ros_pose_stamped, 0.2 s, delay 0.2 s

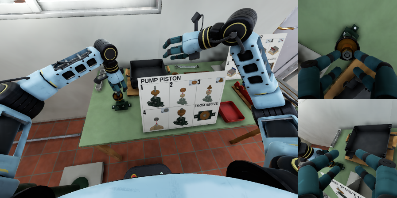R 534 -138 1141, 58 57 -58, 37 -82 -44, 30, tips 19 -23 131, 19 23 131, -19 23 131, -19 -23 131. L 523 114 948, 0 0 -100, 82 57 0, 24, tips 19 20 131, 19 -20 131, -19 -20 131, -19 20 131. Base. Camera 126 -8 1373, 60 -6 -80, -10 -99 0
right_pose: {position: {x: 0.5341, y: -0.1383, z: 1.1415}, orientation: {x: -0.883, y: -0.095, z: -0.358, w: 0.287}}
right_gripper: {position: 0.0302}
right_thumb: {thumb_x: 0.0186, thumb_y: -0.0232, thumb_z: 0.1310}
right_index: {index_x: 0.0186, index_y: 0.0231, index_z: 0.1311}
right_middle: {middle_x: -0.0186, middle_y: 0.0231, middle_z: 0.1311}
right_ring: {ring_x: -0.0186, ring_y: -0.0231, ring_z: 0.1311}
left_pose: {position: {x: 0.5234, y: 0.1136, z: 0.9478}, orientation: {x: 0.462, y: 0.887, z: 0.001, w: 0.000}}
left_gripper: {position: 0.0237}
left_thumb: {thumb_x: 0.0187, thumb_y: 0.0199, thumb_z: 0.1309}
left_index: {index_x: 0.0186, index_y: -0.0200, index_z: 0.1309}
left_middle: {middle_x: -0.0186, middle_y: -0.0199, middle_z: 0.1308}
left_ring: {ring_x: -0.0186, ring_y: 0.0199, ring_z: 0.1309}
base: {forward: 0.0000, left: 0.0000, turn_left: 0.000}

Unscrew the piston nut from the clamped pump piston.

right_pose: {position: {x: 0.5342, y: -0.1383, z: 1.1414}, orientation: {x: -0.883, y: -0.095, z: -0.358, w: 0.287}}
right_gripper: {position: 0.0307}
right_thumb: {thumb_x: 0.0186, thumb_y: -0.0228, thumb_z: 0.1311}
right_index: {index_x: 0.0186, index_y: 0.0235, index_z: 0.1312}
right_middle: {middle_x: -0.0186, middle_y: 0.0235, middle_z: 0.1312}
right_ring: {ring_x: -0.0186, ring_y: -0.0235, ring_z: 0.1312}
left_pose: {position: {x: 0.5071, y: 0.1114, z: 0.9481}, orientation: {x: 0.800, y: 0.600, z: 0.000, w: 0.000}}
left_gripper: {position: 0.0139}
left_thumb: {thumb_x: 0.0187, thumb_y: 0.0149, thumb_z: 0.1309}
left_index: {index_x: 0.0186, index_y: -0.0150, index_z: 0.1309}
left_middle: {middle_x: -0.0186, middle_y: -0.0159, middle_z: 0.1308}
left_ring: {ring_x: -0.0186, ring_y: 0.0159, ring_z: 0.1309}
